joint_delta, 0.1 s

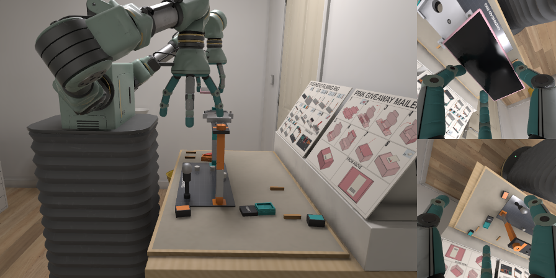R joints 128 68 -95 116 -119 142 86, 355 -360 335, 0 0 -100, -1 100 0, 142, tips 0 -80 147, 70 40 147, -70 40 147. L joints 127 30 -98 104 -95 113 -149, 422 114 358, 2 0 -100, -100 8 -2, 78, tips 0 61 149, 42 -25 148, -23 -20 147. Torso joints 424. Base. Camera 391 -1045 455, 1 97 -25, 100 -1 1

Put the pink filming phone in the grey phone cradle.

R500500501501501500501500i501500500m500500500 L457421508453489463549486t500483501i498509499m501511498 B500500500
